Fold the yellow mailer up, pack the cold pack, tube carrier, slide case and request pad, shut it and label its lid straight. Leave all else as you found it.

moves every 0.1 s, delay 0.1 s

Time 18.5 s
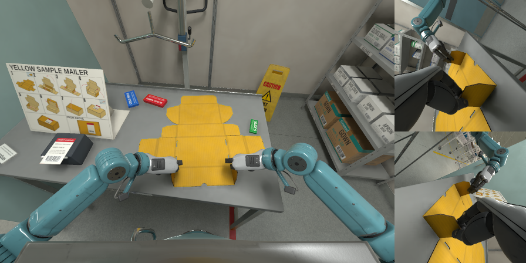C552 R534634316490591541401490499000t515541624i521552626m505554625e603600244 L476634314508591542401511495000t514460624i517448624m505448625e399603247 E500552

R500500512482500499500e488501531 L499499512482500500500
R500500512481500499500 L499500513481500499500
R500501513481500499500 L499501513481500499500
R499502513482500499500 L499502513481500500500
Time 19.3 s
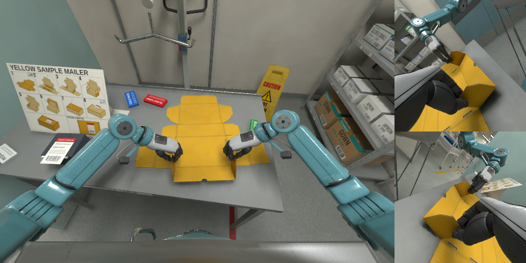C552 R533633325492599493400492503000t515541624i520552625m505554624e593597270 L476633323509599493401508490000t514460624i517449624m505448625e408599271 E500552

R500509517 L499510517
R500512515500500500500 L499512515500500500500
R499513514504500499500 L499514513504500500500
R500515513506500499500 L499516512506500501500
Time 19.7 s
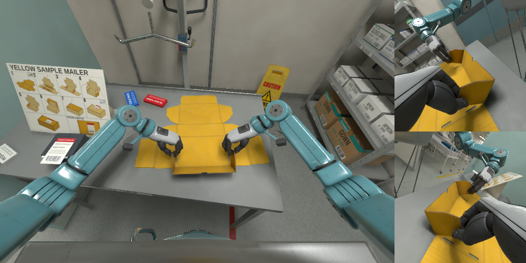C552 R533636331491599486400491504000t515541624i520552625m505554625e588596276 L476636329510599487401508490000t514460624i517448624m505447626e412597275 E500552

R500517510508500500500 L499518510507500501500
R500518506509500500500 L499518506508500501500
R498516498507501500500 L497516499507500501500
R495513489505501500500 L495514491506501501500
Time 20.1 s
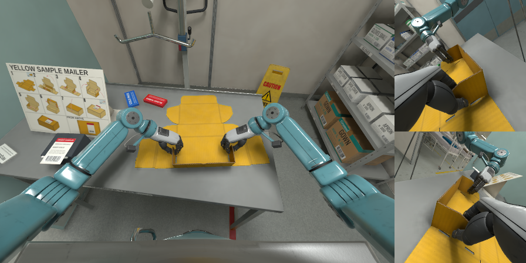C552 R533641335491600496400491503000t514541624i520552625m505554625e588597273 L475641333509600497401509490000t514460624i517448624m505447626e412598273 E500552

R493509478503502500500t506527487m499490495 L492510482504502500500
R492505473502502500500t505521491i499486493m500492496 L490506477502503500500t503479491i502514493m500509495
R494503480t502507497i500495498m500497498 L493504483t500493498i501505499m500503499
R497502492t501500500i501501500m501500499 L497503492t499501500i501500500m500499500
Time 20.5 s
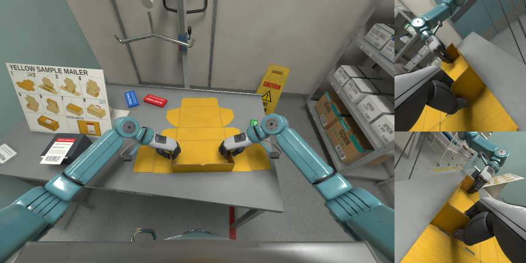C552 R530643327491600500401491505000t512540624i518551625m504555626e590601266 L472643327509600501401509493000t515460624i517448624m504448625e407600267 E500552

R500501499t502499500i502502500m501501499 L499502498t500501500i500499500m500498500
R500500500t501499500i501503500m501501500 L500501499t500502500i500499500m500497500
R500499499t501498500i500503500m500502500 L500500499t500502500i499498500m500497500
R500499501501501500500t501495500i500507500m500505500 L500499501t500505500i500495500m501493500
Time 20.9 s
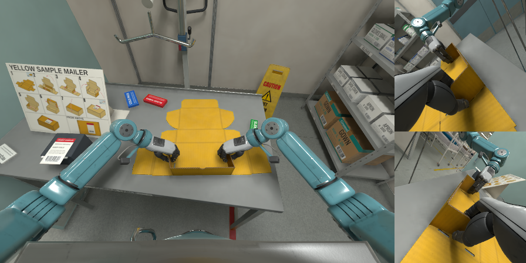C552 R530643326491600500401491505002t513538624i520554625m506557625e591601265 L472643326509600501401509494002t515463624i517445625m504446626e407600267 E500552

R501496507501503501500t501493500i500509500m499507500 L499497507500497499500t500507500i501493500m500492500
R501494514500506502500m499505500 L499494514500494497500i503493500m500493500
R502492519500508504500 L497492519500492496500
R503491523501509505500i501501501 L496491523501491496500i503498500
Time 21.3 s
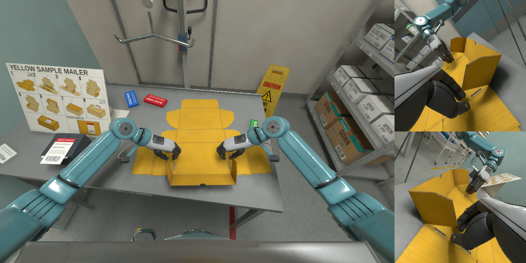C552 R530641330489599501401489511016t514532624i520562625m505563625e590600267 L472641329512599501401512488016t514469624i519438625m505437626e407599268 E500552

R508493525502510506500t501499501 L492492525502490494500
R513495526503511508500 L487495526503489492500
R519497528504513510500 L481498527504488490500
R523499529504513511500 L477500529504488489500
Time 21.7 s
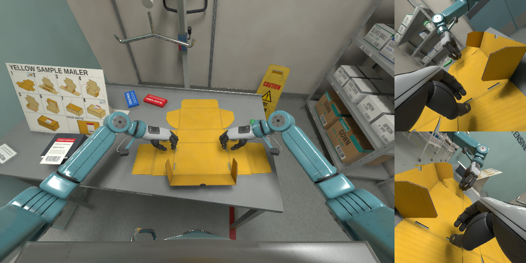C552 R534638341479598507406478525018t515530625i521563626m504563625e590600267 L468638340521598506406522474017t515470624i521437625m505437626e407599268 E500552

R524501529505513511500 L475501529505488489500
R524501529505513511500 L476501529505487489500
R524501529505513511500 L476501529505487488500
R523501527505512511500 L477501527505488489500
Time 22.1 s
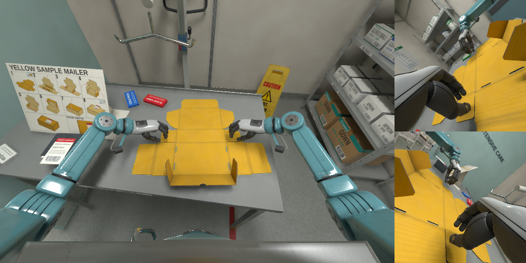C552 R543638353466592518417461540018t515530625i521563626m504563625e589600268 L458638353535592518417539460017t515470624i521437625m505437626e408600268 E500552

R514501517503508507500 L485500517503492494500
R505500507 L495500506501497498500
hold
hold
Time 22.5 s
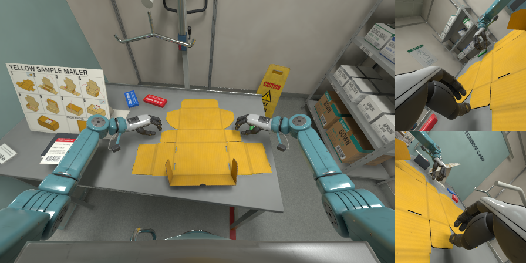C552 R548638360460588525425453546018t515530625i521563626m504563625e588600269 L453638359541588524425547454017t515470624i521437625m505437626e410600269 E500552

hold
R505510502 L505510501
R509519504 L508519502
R507519503 L508518502
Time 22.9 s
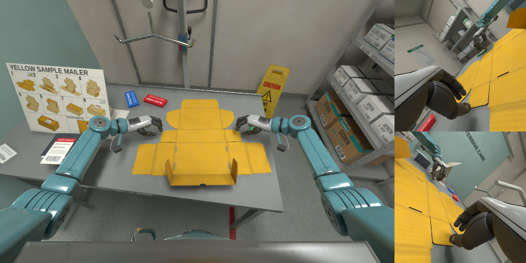C552 R550642361460588525425453546018t515530625i521563626m504563625e587600271 L455642360540588524425547454017t515470624i521437625m505437626e412601270 E500552

R501512501 L505512501
R494506500 L507507500
R489502500 L510503500
R488501500t500499500 L511501500t501501501
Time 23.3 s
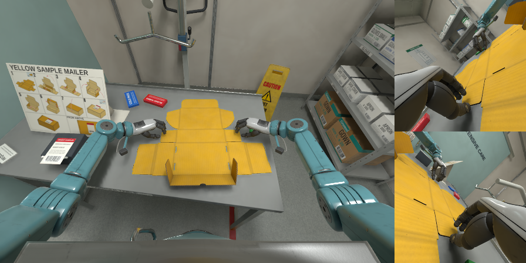C552 R548645361460588525425453546017t515531625i521563626m504563625e585600272 L458645360540588524425547454017t514469624i521437625m505437626e414601271 E500552

R491500500 L509499500
R492496500 L508496500500500500500
R494492501t503503499 L506492501t504496500
R496488501t505506499 L505488501t505494499
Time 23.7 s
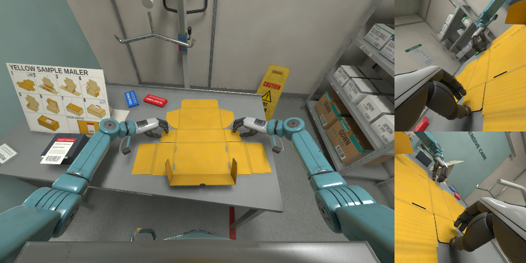C552 R546643361461589525424454546024t511524625i521563626m504563625e585600271 L460643360539589525424546454024t512476626i521437625m505437626e414601270 E500552

R496485500t506509498 L504485500t506491498
R495484500t507510498 L505484499t506490498
R493483499t507511498 L507483499t507489498
R489482499t507512498 L511482499t507489498
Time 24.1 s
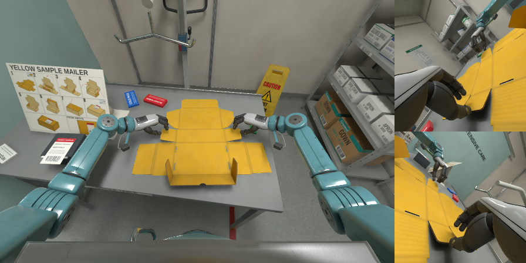C552 R545636361461589525424454546022t513526625i521563626m504563625e586600271 L461636360539589525424546454022t513474625i521437625m505437626e412601270 E500552

R485483499499500501500t507512498 L515483499498500499500t507489498
R480487501493500501500t507511498 L520486501493500499500t507489498
R477491503486500501500t507509498 L523491503487500499500
R475497505482500501500 L525497505482500499500
